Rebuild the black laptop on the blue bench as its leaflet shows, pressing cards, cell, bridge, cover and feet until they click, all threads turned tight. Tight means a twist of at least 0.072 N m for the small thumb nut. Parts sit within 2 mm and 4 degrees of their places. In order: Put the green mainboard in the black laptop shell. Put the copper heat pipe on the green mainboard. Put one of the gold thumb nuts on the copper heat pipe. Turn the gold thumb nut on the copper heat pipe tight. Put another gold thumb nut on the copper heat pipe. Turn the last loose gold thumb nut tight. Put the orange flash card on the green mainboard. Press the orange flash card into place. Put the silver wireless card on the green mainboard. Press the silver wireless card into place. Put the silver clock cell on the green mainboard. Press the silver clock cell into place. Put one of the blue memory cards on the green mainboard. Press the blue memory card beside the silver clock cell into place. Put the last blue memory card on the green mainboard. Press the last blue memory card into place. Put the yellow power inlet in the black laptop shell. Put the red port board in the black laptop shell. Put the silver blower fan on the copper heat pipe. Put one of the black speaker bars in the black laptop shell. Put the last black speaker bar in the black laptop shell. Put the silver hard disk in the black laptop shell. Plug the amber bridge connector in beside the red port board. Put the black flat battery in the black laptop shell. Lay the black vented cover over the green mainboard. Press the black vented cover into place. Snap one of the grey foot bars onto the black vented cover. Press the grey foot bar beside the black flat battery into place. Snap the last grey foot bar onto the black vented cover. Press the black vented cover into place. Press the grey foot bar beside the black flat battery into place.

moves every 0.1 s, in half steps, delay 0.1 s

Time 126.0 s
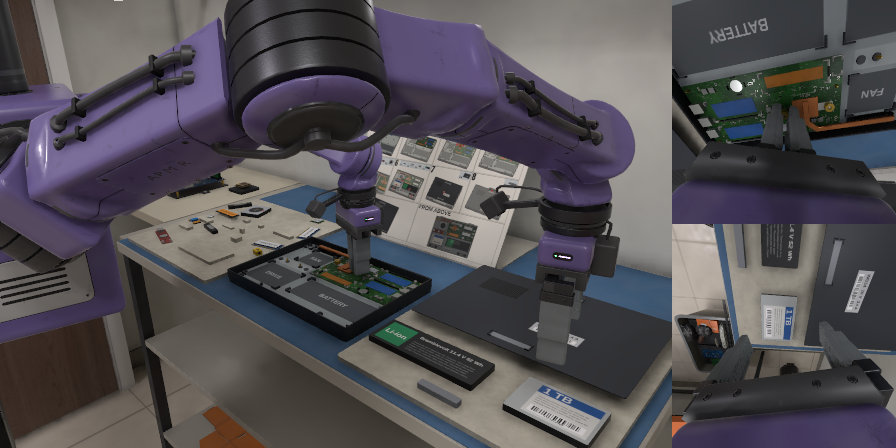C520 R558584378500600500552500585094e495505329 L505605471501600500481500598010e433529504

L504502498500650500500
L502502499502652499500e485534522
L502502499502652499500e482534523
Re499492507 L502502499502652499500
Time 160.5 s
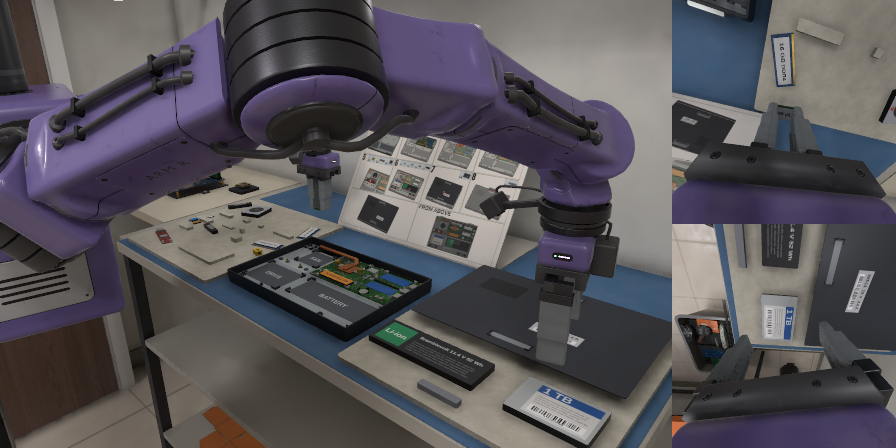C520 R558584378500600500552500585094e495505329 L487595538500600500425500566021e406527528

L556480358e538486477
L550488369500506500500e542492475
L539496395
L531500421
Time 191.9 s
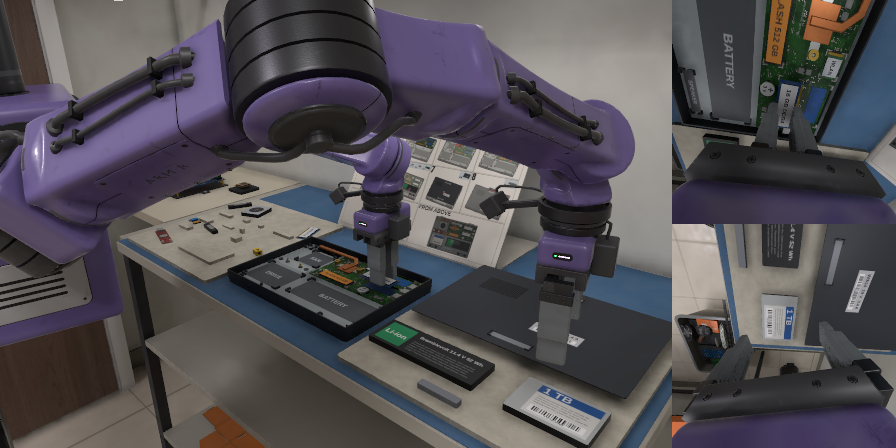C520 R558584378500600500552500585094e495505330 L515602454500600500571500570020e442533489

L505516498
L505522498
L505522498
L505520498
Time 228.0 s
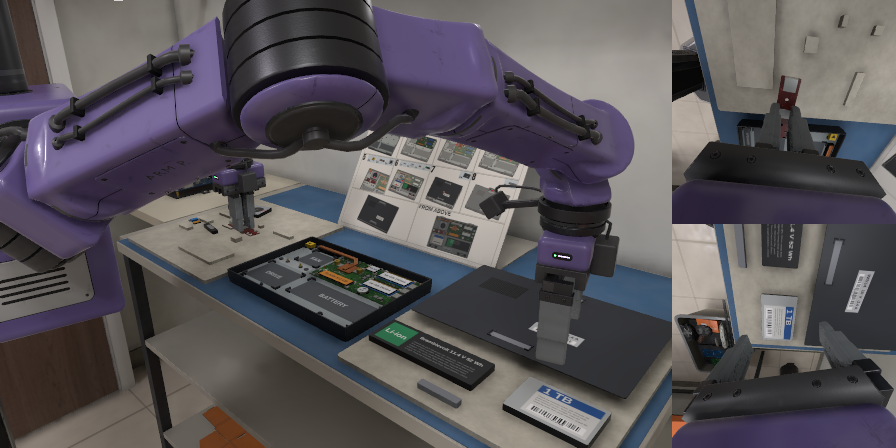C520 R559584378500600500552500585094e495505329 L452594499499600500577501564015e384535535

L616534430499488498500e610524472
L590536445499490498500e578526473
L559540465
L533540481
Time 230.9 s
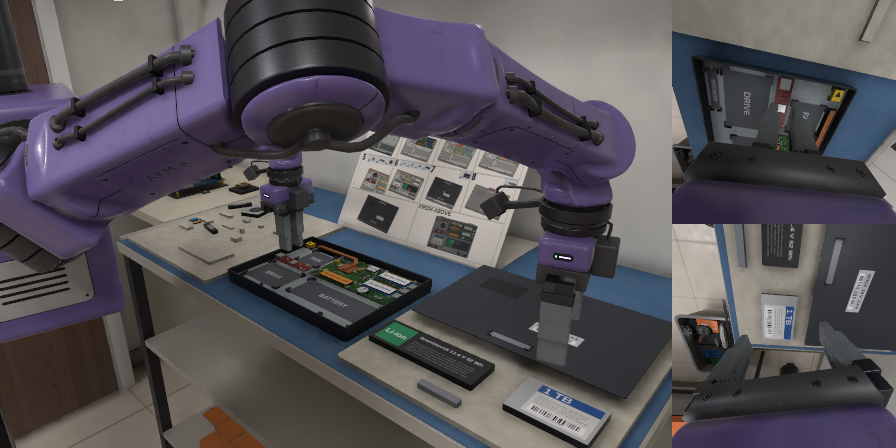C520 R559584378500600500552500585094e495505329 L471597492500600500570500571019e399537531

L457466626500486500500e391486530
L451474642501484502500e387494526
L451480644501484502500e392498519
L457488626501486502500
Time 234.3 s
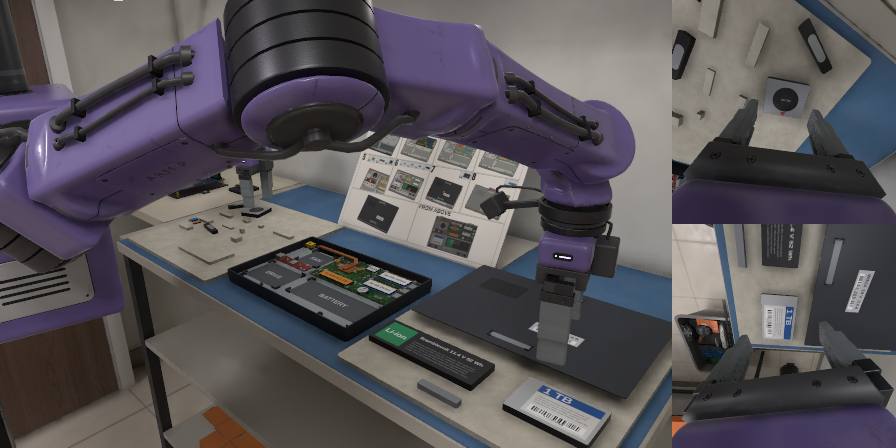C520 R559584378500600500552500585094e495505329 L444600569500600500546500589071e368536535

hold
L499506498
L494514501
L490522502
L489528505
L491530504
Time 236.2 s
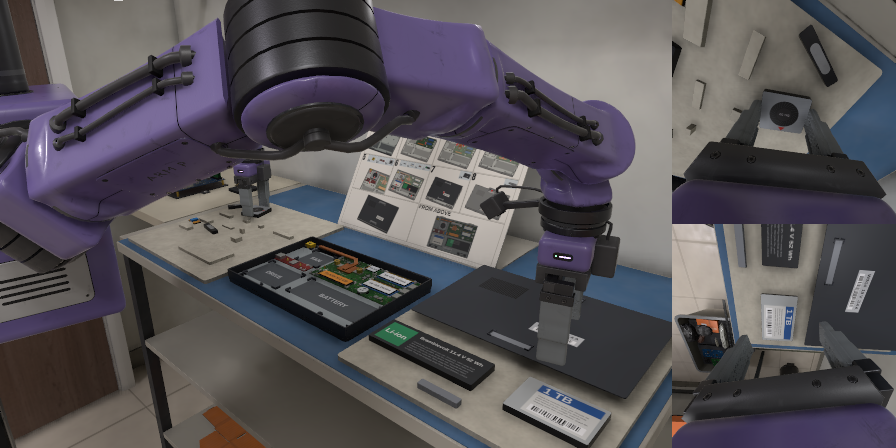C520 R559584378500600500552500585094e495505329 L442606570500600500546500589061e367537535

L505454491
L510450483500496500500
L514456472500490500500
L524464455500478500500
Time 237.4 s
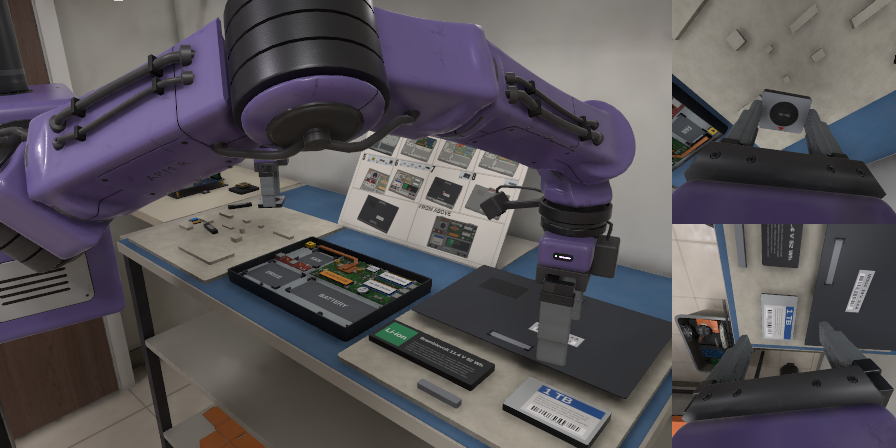C520 R559584378500600500552500585094e495505329 L459591539500600500498500600061e378533536

L531500441500474500500
L530502443500476500500
L533502435500472500500
L545504417500462500500
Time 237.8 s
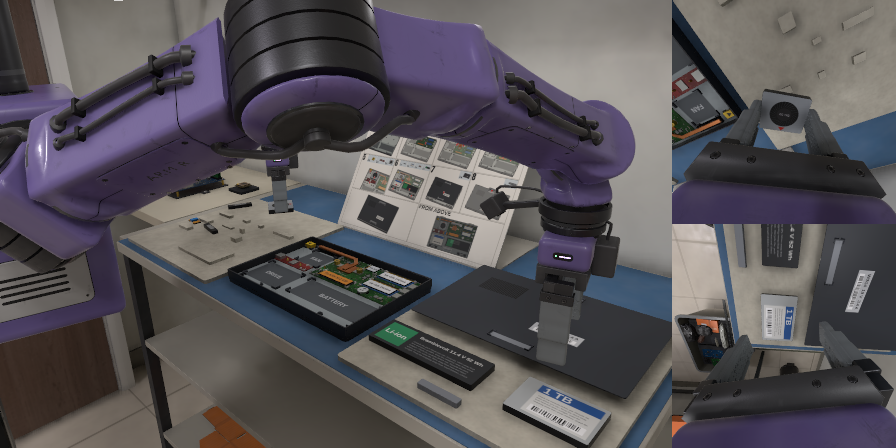C520 R558584378500600500552500585094e495505329 L464591530500600500484500599061e382533535

L556506395500452500500e555498491
L564512378499446498500e570500485
L569520369499442498500e578502479
L565522375499444498500e576502475
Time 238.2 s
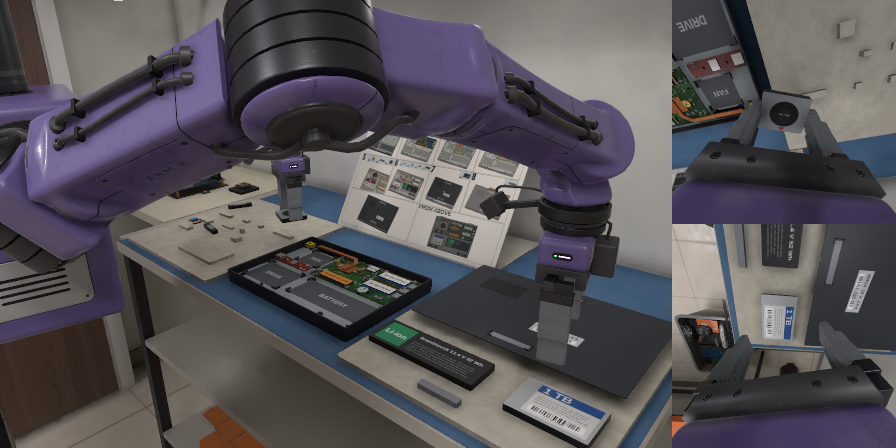C520 R558584378500600500552500585094e495505329 L473592513500600500458500591061e396532532

L558524389497448499500e569504474
L547526412500458500500e551506478
L534528437499470498500
L521532463500482500500
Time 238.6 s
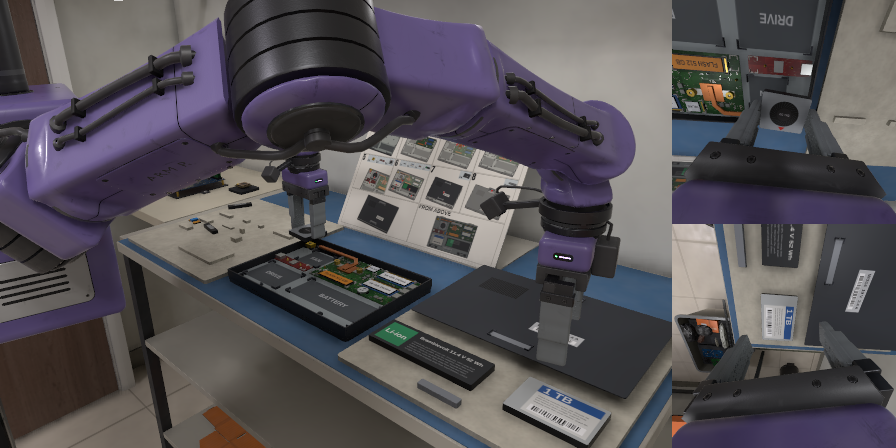C520 R559584378500600500552500585094e495505329 L482596496500600500435500576061e408532527

L512534477
L506530489
hold
hold
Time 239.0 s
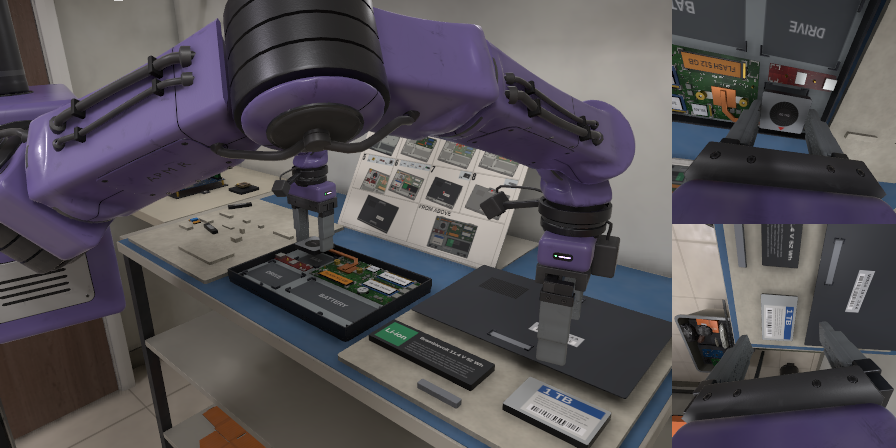C520 R558584378500600500552500585094e495505329 L483600492500600500430500572061e410533526

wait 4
L502502499
L503502501
hold
hold
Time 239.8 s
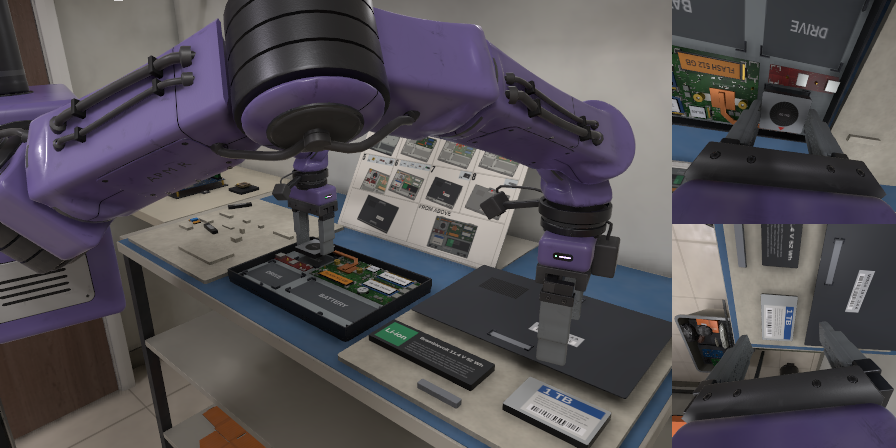C520 R559584378500600500552500585094e495505329 L483601492500600500430500572061e410533526

hold
L502510499
L502518499
L502524499
L501524497
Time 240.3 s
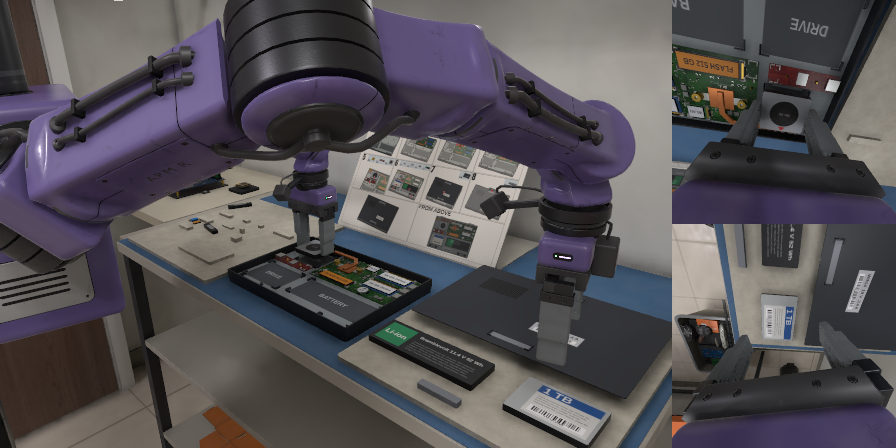C520 R558584378500600500552500585094e495505329 L483603493500600500430500572061e411534526

L501522497
L501520497
Le482518508
hold
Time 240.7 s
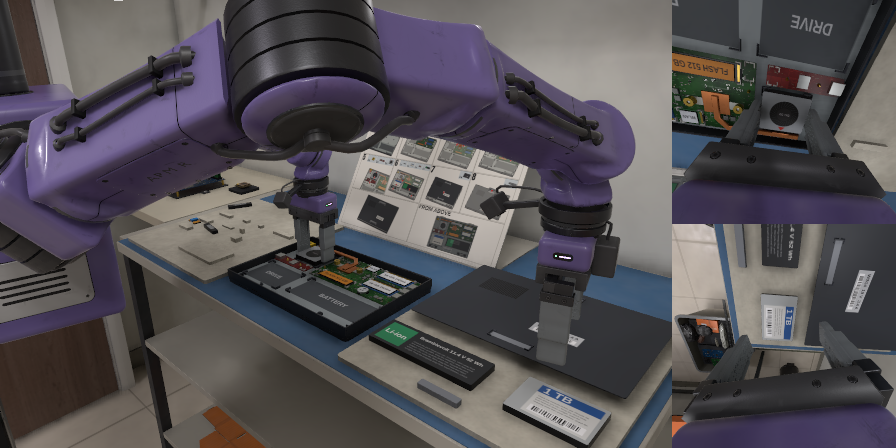C520 R559584378500600500552500585094e495505329 L483606492500600500430500572061e411535526

hold
hold
hold
hold
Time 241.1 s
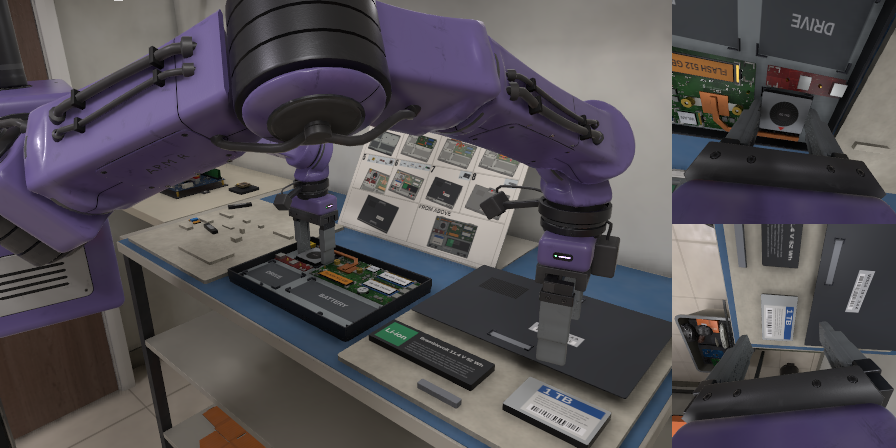C520 R558584378500600500552500585094e495504329 L484606492500600500430500572061e411537525

L501504497500500500510
L501504497500500500504
hold
hold
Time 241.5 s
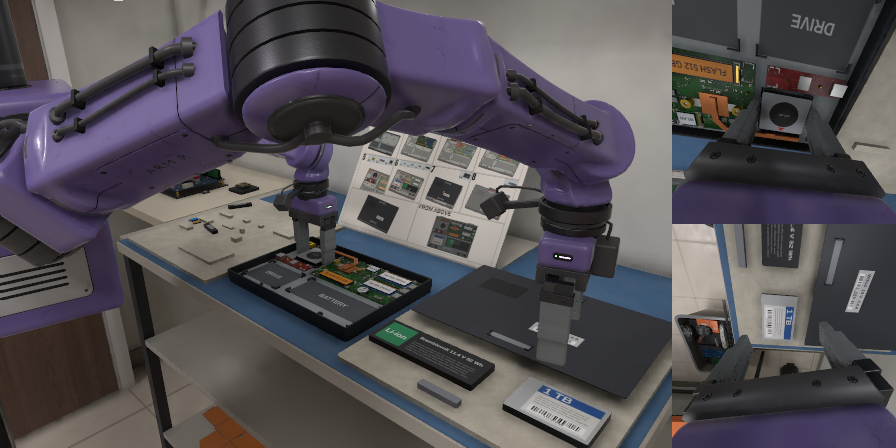C520 R558584378500600500552500585094e495504329 L483607492500600500430500572065e411537525

L502496499
L502484499
L501470502
L498454505
L493450514500496500500
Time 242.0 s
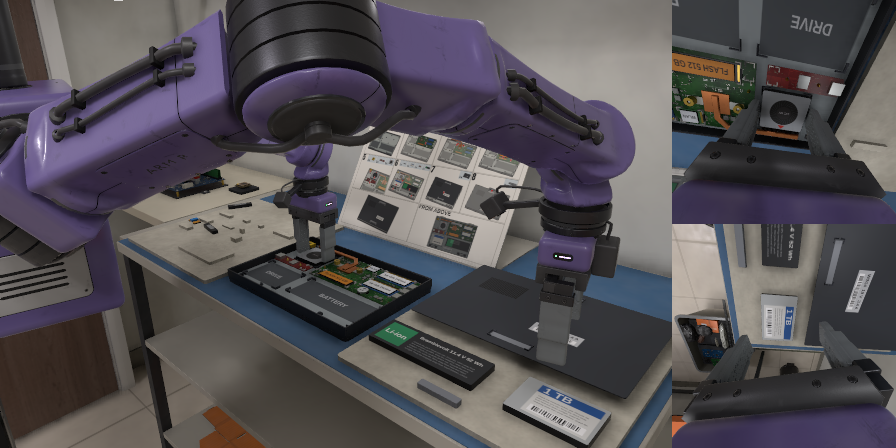C520 R559584378500600500552500585094e495504329 L483604493500600500430500572065e410535526

L484456529500490500500e456484524
L472464550500480500500e439486531
L457468576500472500500e418486538
L443470599500464500500e398488540
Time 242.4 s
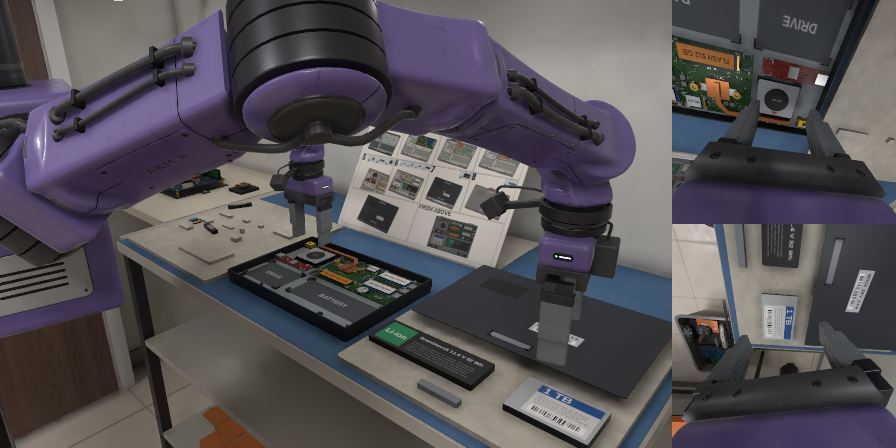C520 R559584378500600500552500585094e495504329 L480597498500600500426500567065e404531529

L430472620500458500500e383490538
L423476632501454502500e379496533
L419480638501454502500
L419486638501452502500
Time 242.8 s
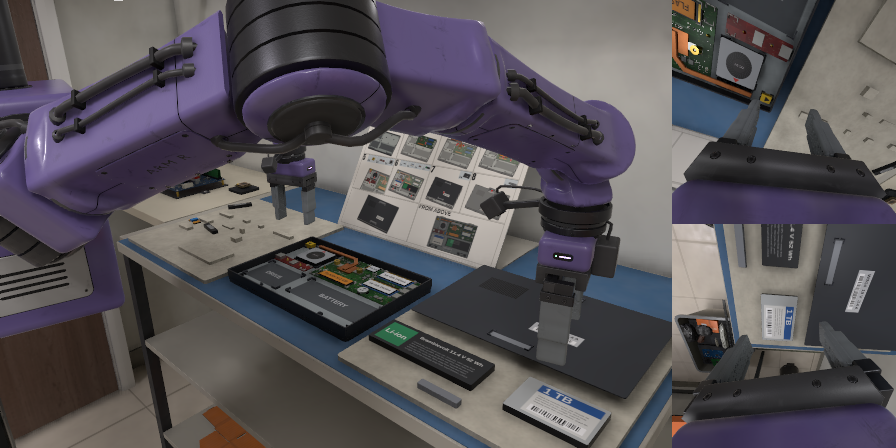C520 R558584378500600500552500585094e495504329 L469592517501600500413501549065e387529534

L420492636501454502500
L426494626500456500500
L436498609500462500500
L450500585500470500500e444510501
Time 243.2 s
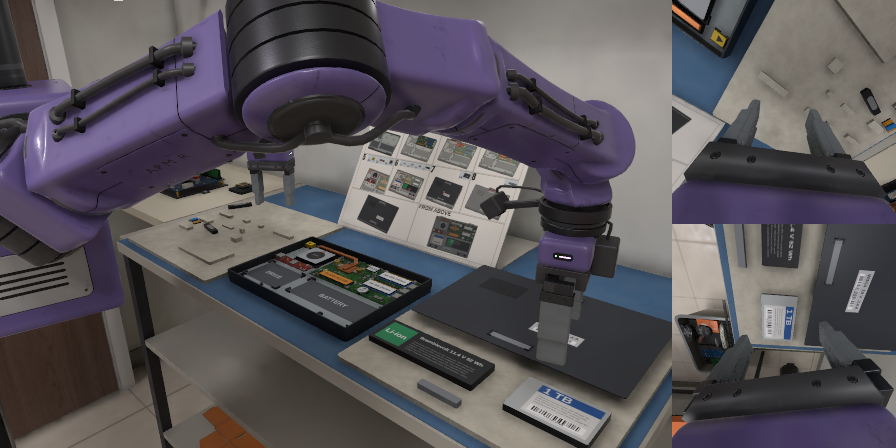C520 R558584378500600500552500585094e495504329 L457590538501600500403501525065e373528536

L462502563501478502500
L469502553501482502500
L467502560501480502500
L457504576501474502500
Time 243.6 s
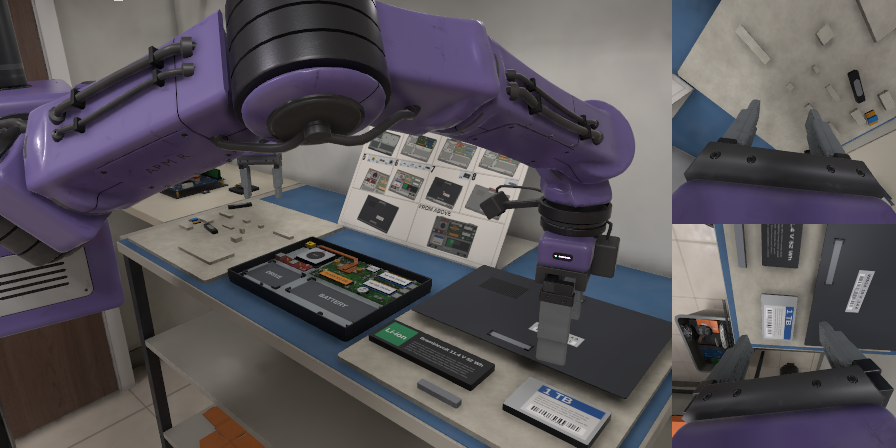C520 R559584378500600500552500585094e495504329 L450590550500600500401500513065e368529536

L443508599500466500500
L431512617500460500500
L424518630502456499500
L424522625502456499500
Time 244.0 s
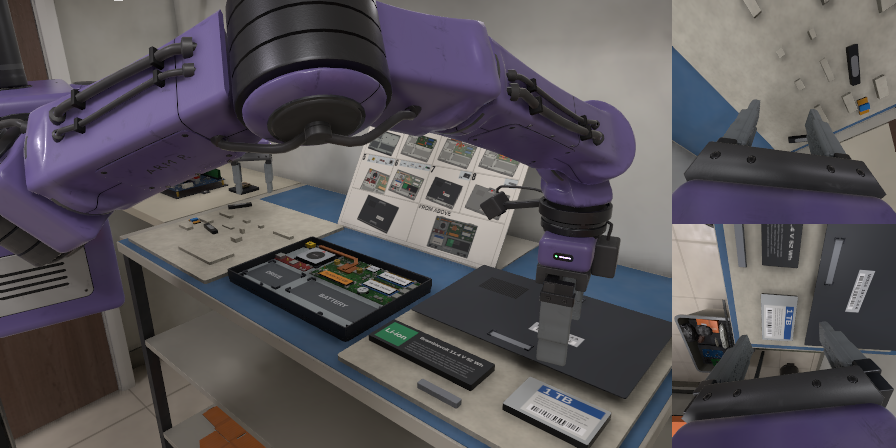C520 R558584378500600500552500585094e495504329 L441591566500600499400500494065e363529535

L432524613503460501500e492512501
L446526591501468502500e503512501
L461530565501476502500e512514501
L476530541500484500500e512510501
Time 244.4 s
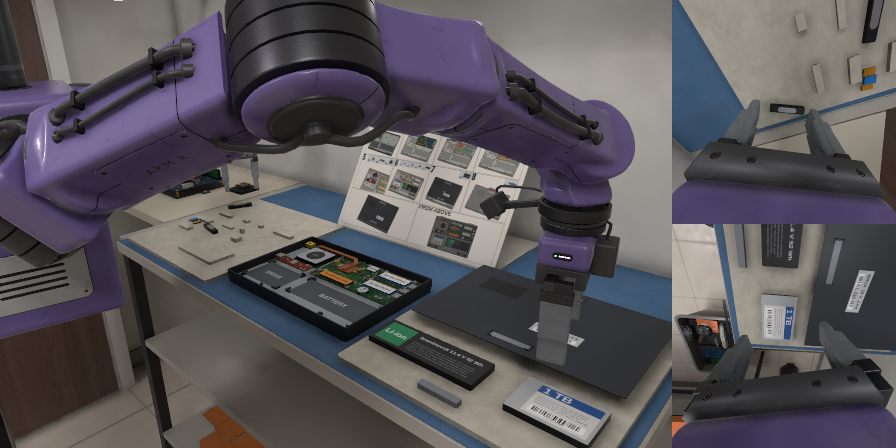C520 R558584378500600500552500585094e495504329 L430595584500600500404500473065e363531535

L487534521e509512500
L495528509
L498518501
hold
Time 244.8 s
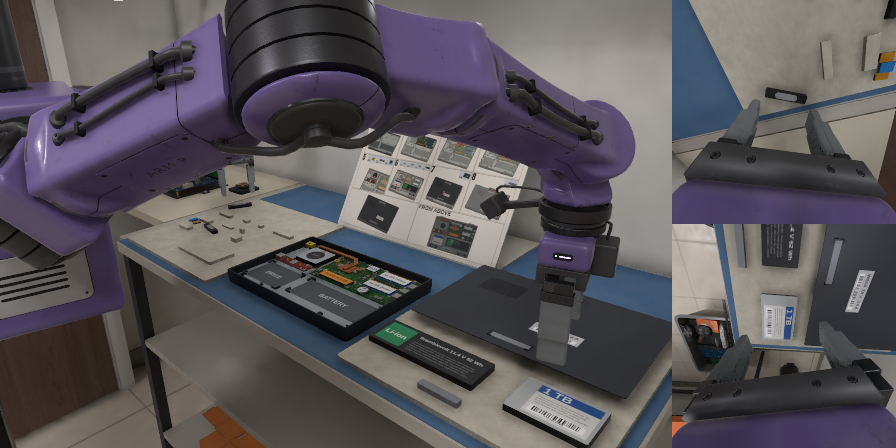C520 R558584378500600500552500585094e495504329 L428600588500600500405500468065e363532535

hold
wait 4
L502500495
hold
hold
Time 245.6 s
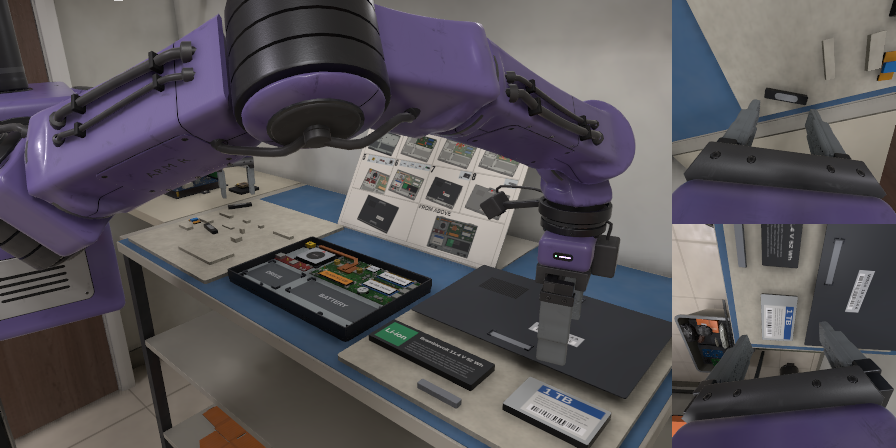C520 R559584378500600500552500585094e495504329 L428600588500600500405500468065e363532535

hold
L502508490501500502508
L503516486
L504526483
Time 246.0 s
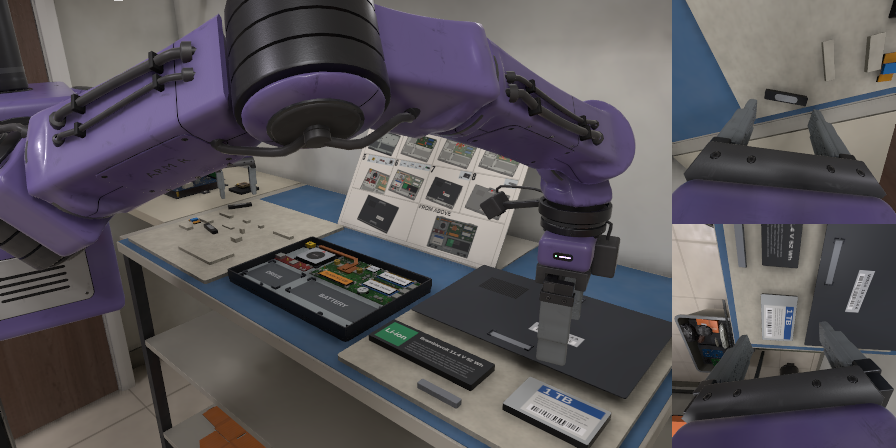C520 R558584378500600500552500585094e495504329 L428601587500600500405500468073e363532535

L504530483
L501530488502502499500
L503526492
hold
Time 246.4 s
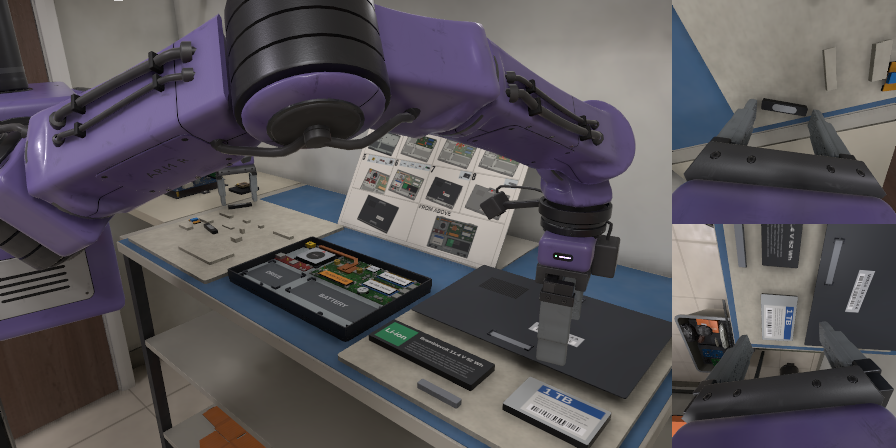C520 R559584378500600500552500585094e495504329 L429606585500600501405500469073e363533535

L500508496500500500500
hold
hold
hold
L501500497500500500486
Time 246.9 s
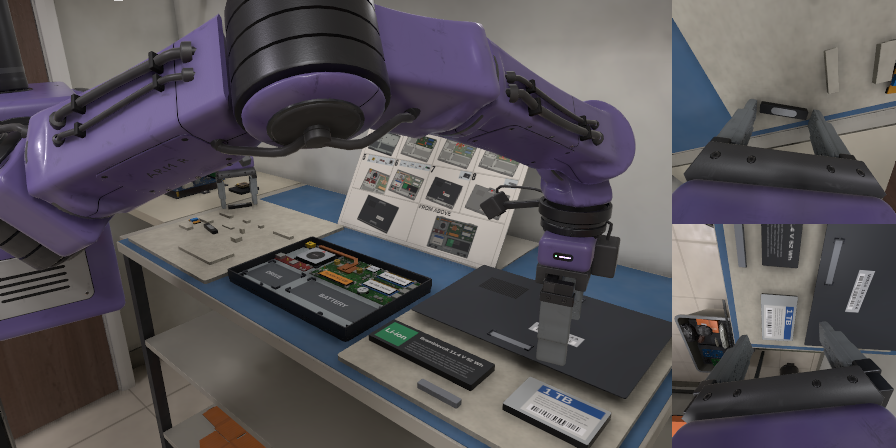C520 R559584378500600500552500585094e495504329 L429607585500600501405500469073e363533535

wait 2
L503500497500500500493
hold
L501490497500500500504
L500476496
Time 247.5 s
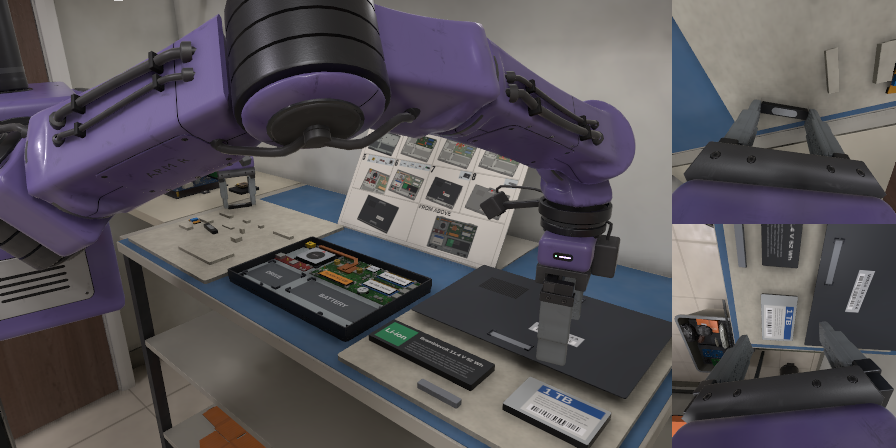C520 R559584378500600500552500585094e495505329 L429607585500600501405500469063e363533535

L500458491
L504448483500502500500
L507450466500508500500
L512458447500514500500
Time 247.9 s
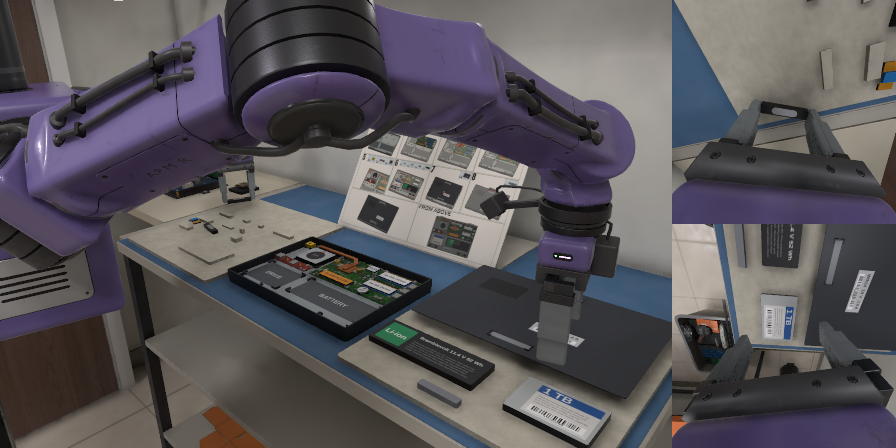C520 R558584378500600500552500585094e495504329 L429600584500600501405501469063e361531535

L518466416498524501500
L525468387499532503500
L530472360499538503500
L534476343498544501500
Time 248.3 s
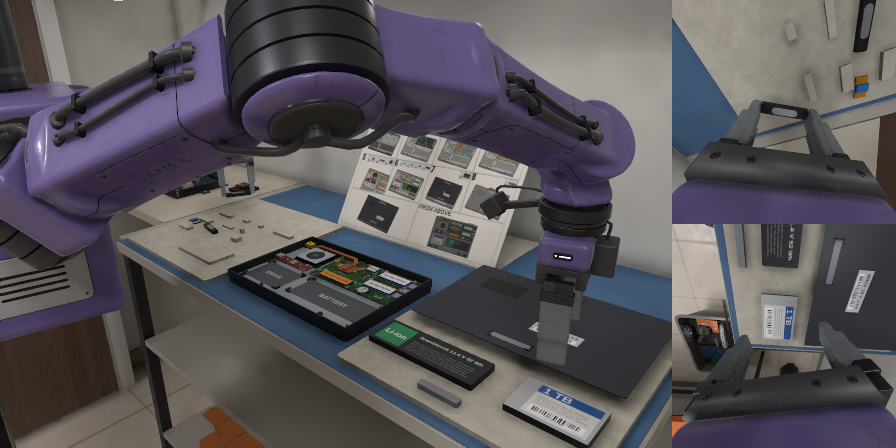C520 R558584378500600500552500585094e495504329 L432594571500600501402500482063e356530534

L534480334498546501500
L535486332498548501500
L536490333498546501500
Re501490506 L535496336498544501500e517504504
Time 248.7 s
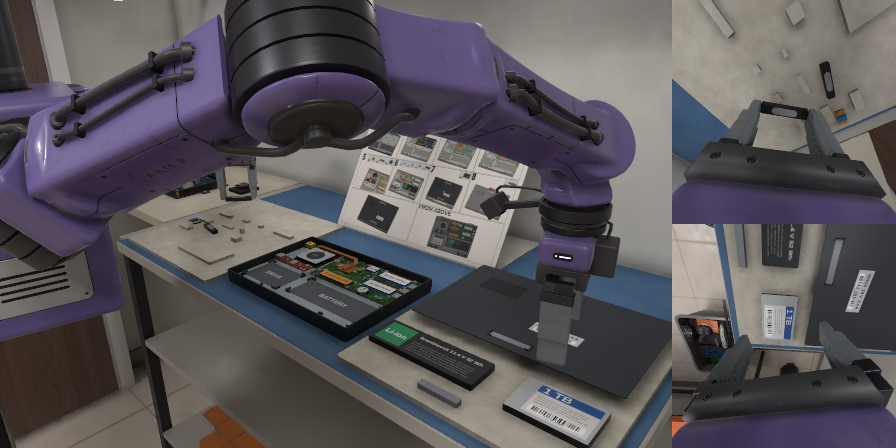C520 R558584378500600500552500585094e495504329 L436591549500600501400500503063e355530533

L532498353498540501500
L526500375498534501500
L521502403498528501500
L517504425498520501500
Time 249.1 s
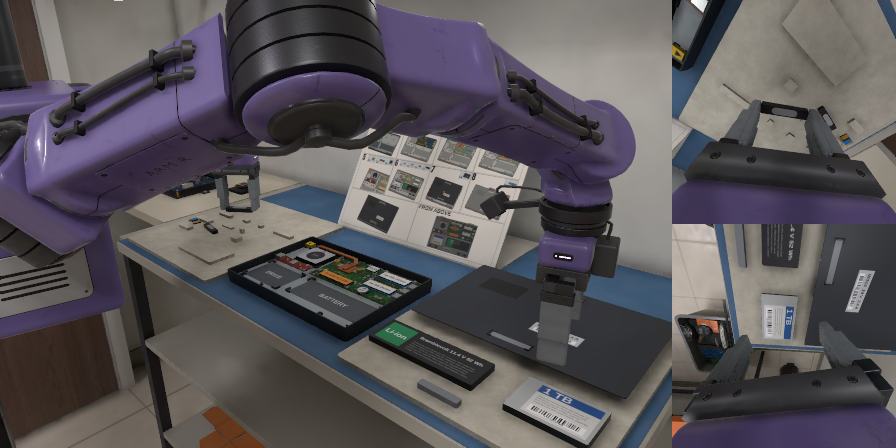C520 R559584378500600500552500585094e495504329 L442590524500600501404500528063e361530535

L516504427500520500500
L520504417500524500500
L526508390500530500500
L530510365498536501500e563504505
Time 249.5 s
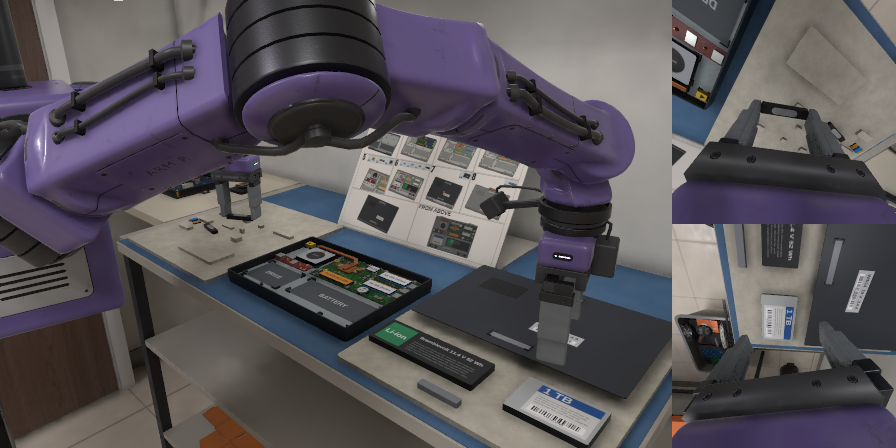C520 R558584378500600500552500585094e495504329 L444591512500600501408500539063e368529536

L534516348498542501500e584512502
L533522341498544501500
L533526350499542498500
L529528367499536498500
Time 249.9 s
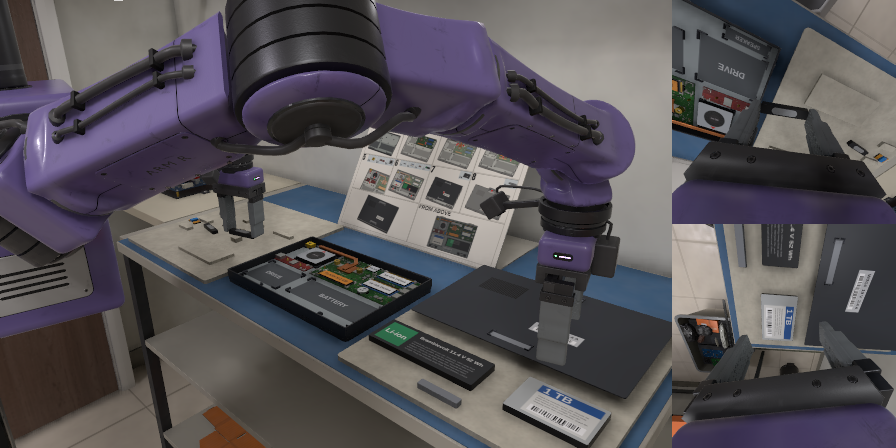C520 R559584378500600500552500585094e496504329 L449593489500600501419499559063e386530535

L523528398499528498500e562516486
L516530427498520501500e537524490
L510534458498512501500
L507534477
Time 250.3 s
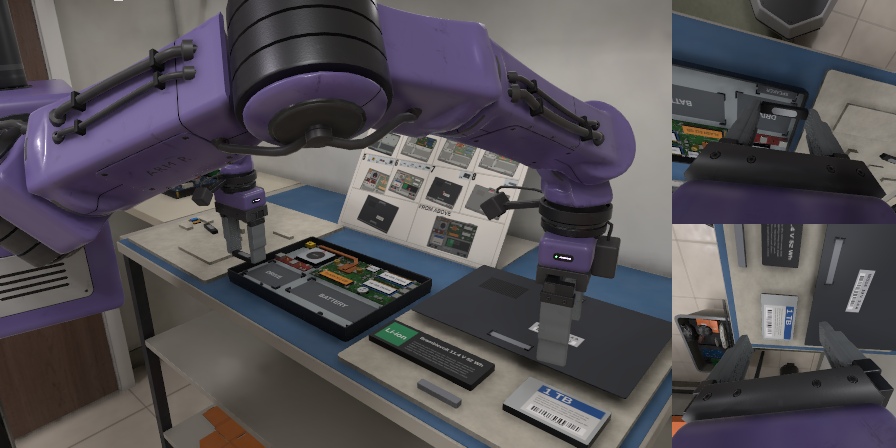C520 R559584378500600500552500585094e495504329 L452597474500600501428500570063e397531532

L503528488
hold
hold
hold
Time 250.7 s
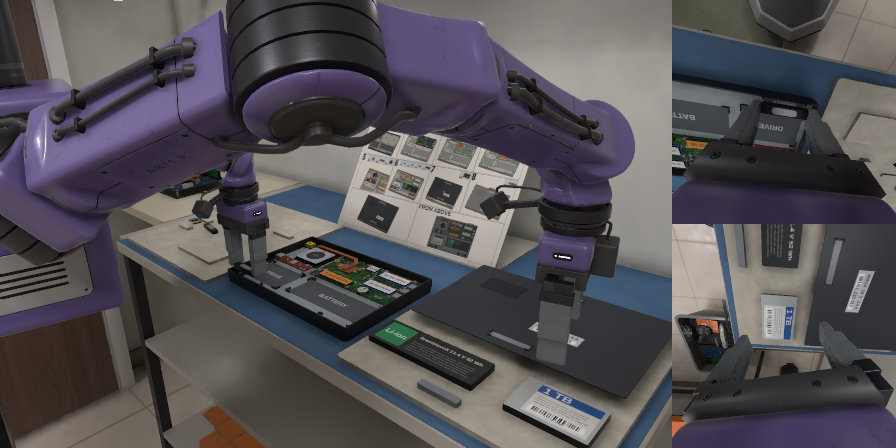C520 R559584378500600500552500585094e496504329 L453601471500600500430500572063e400534531

hold
hold
hold
L503502501
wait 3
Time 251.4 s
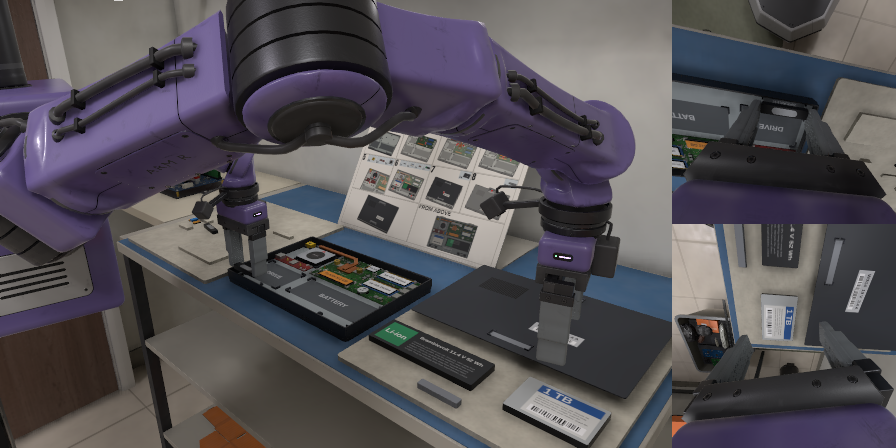C520 R558584378500600500552500585094e496504329 L453601471500600500430500572063e400534531

Re497500508 L502510499
L504520498
L504524498
L504524498
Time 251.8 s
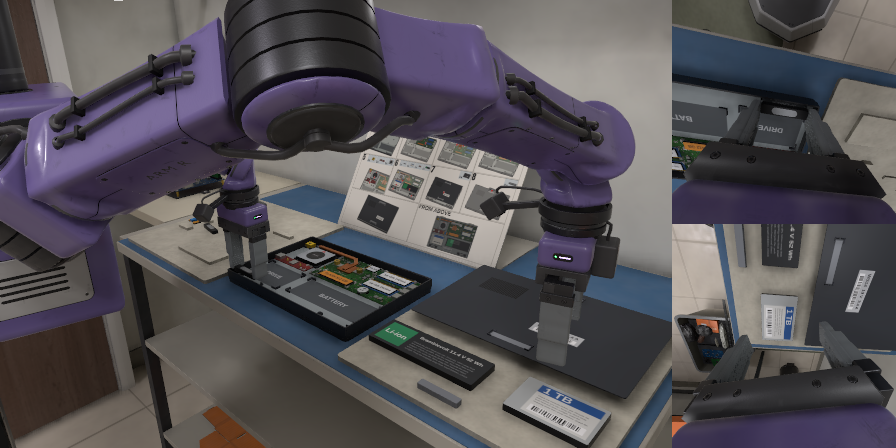C520 R559584378500600500552500585094e495505329 L453603471500600500430500572063e400535531

L502522499
L502520499
L502514499
L502510499
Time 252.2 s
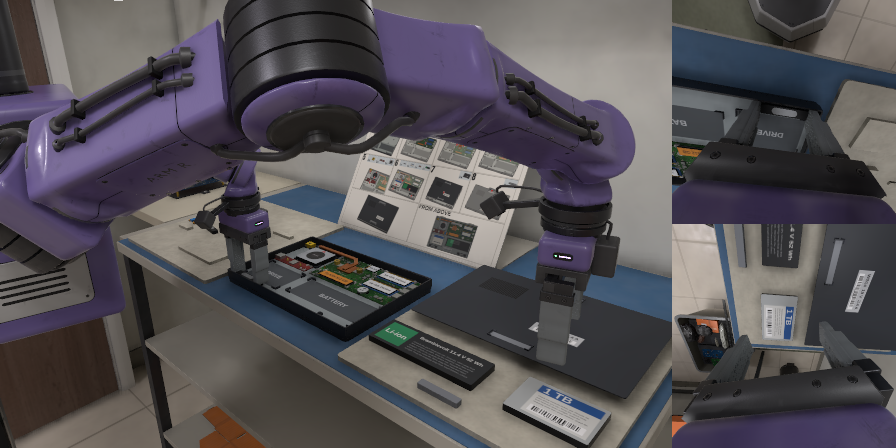C520 R558584378500600500552500585094e495505329 L453606471500600500430500572063e400537531

hold
hold
L502504499500500500510
L502504499500500500504
L502502499
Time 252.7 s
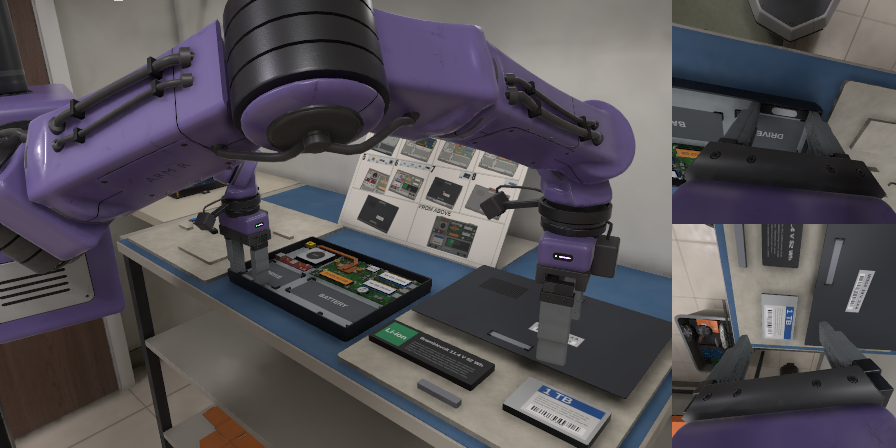C520 R558584378500600500552500585094e495505329 L453606471500600500430500572072e400537531

L502492499
L502478499
L498458505
L492444517500502500500e449478518
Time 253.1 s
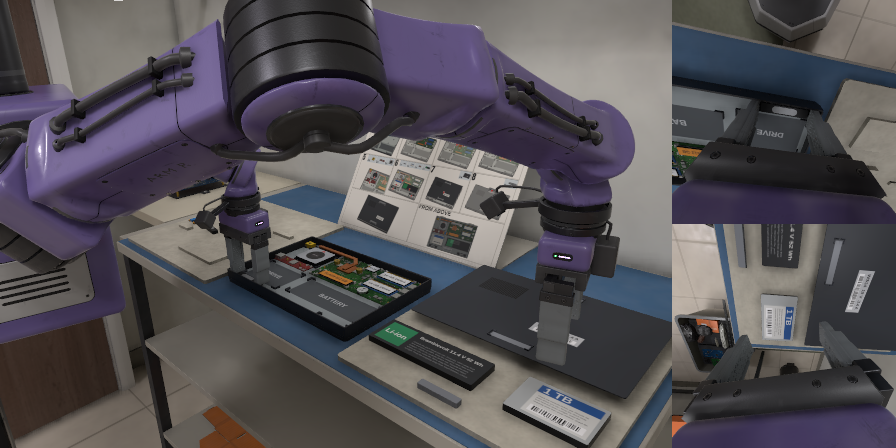C520 R558584378500600500552500585094e495505329 L453605471500600500430500572067e400535531

L478442545500504500500e417478525
L464452573500508500500e382488530
L449462608500510500500e346494528
L439470629500510500500e323500519
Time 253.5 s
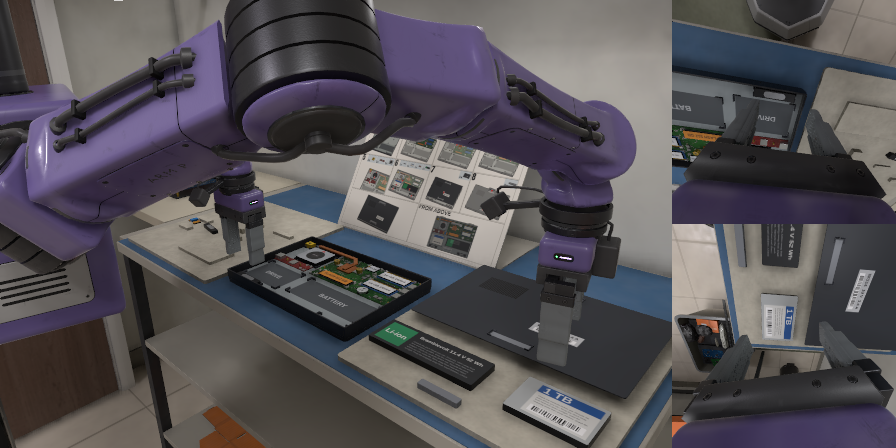C520 R559584378500600500552500585094e495505329 L449596479501600500432501573067e387532535

L431476642500512500500
L428484645503512501500
L433490632503512501500
L443496614
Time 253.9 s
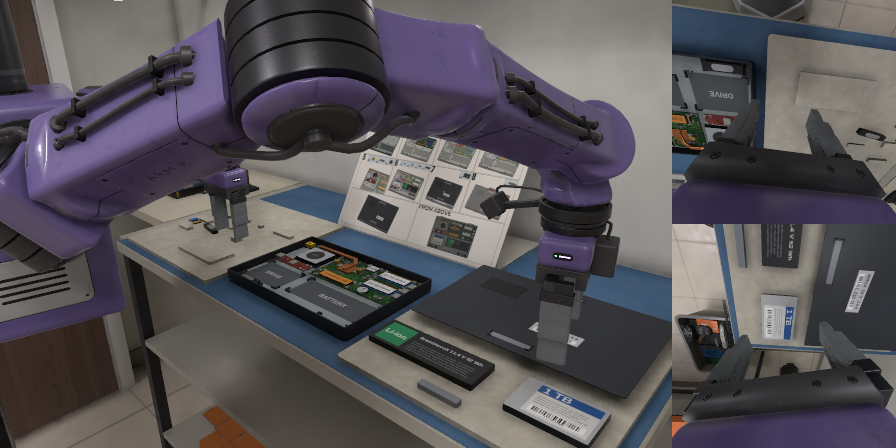C520 R558584378500600500552500585094e495505329 L439592502501600500437501578067e361532535

L456500589501506502500
L465502570501506502500
L467506569501506502500
L461508580501506502500
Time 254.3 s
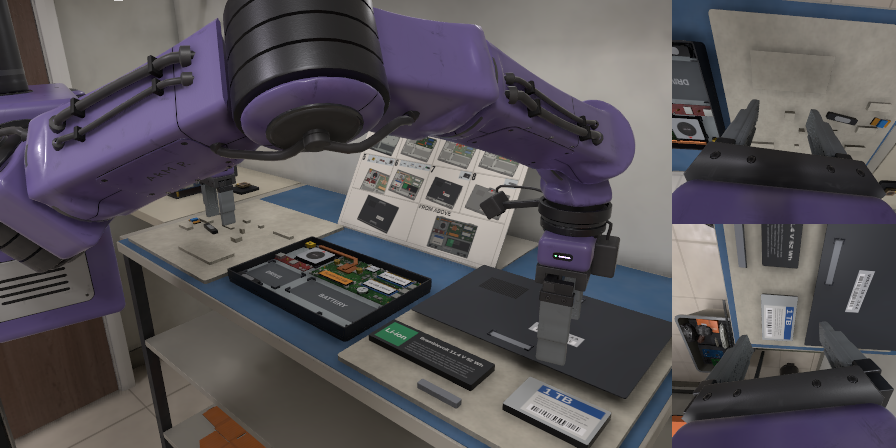C520 R558584378500600500552500585094e495505329 L432591515501600500440501580067e352532532

L453516601501508502500
L444522616500510500500
L447528608
L456532589502508499500
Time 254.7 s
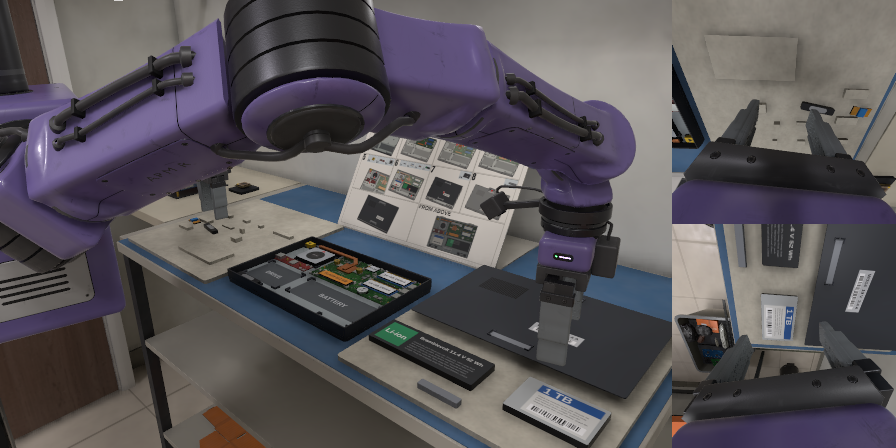C520 R558584378500600500552500585094e495505329 L424594532501600499444501583067e340533528

L472534556
L485536531
L494526511
hold
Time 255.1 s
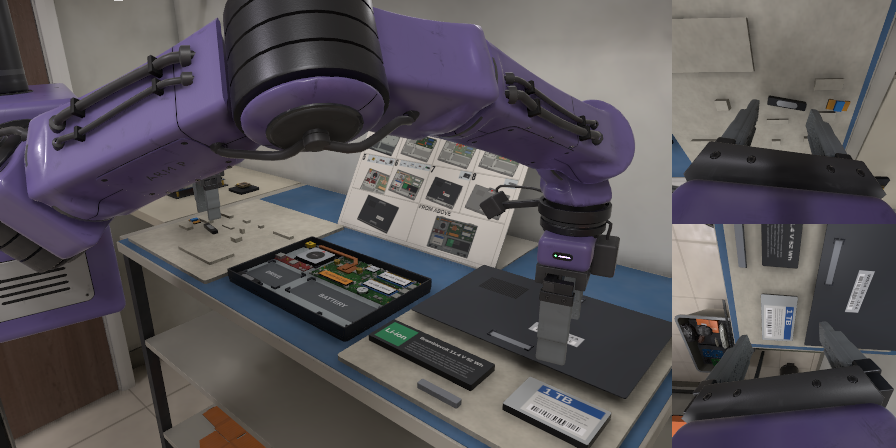C520 R558584378500600500552500585094e495505329 L419599542501600500446501584067e337533526

hold
hold
L503502497
hold
L500506496501500502506
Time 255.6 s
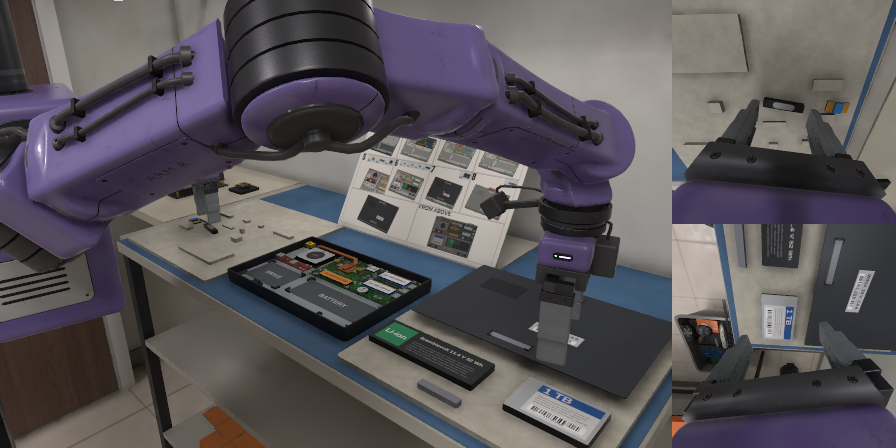C520 R559584378500600500552500585094e495505329 L418600542501600500446500584067e337533526

L495512493
L492522491499498503500
L492528491
L492530492
